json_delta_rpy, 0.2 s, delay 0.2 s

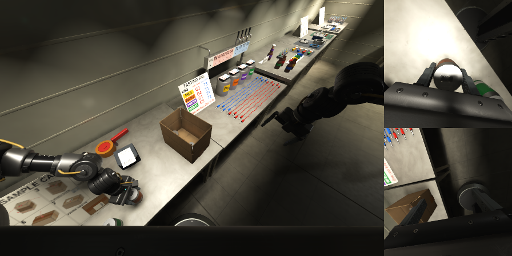R 475 -368 332, 18 16 -97, -71 -66 -24, 110. L 278 285 82, -3 -24 -97, -99 15 0, 57. Base. Head 0 50. Camera 128 1 784, 64 0 -77, 0 -100 0

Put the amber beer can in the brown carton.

{"left": {"position": {"x": 17.2, "y": -23.3, "z": 45.2}, "rotation": {"roll": -2.6, "pitch": 4.0, "yaw": 3.3}, "grip": 0.47}}
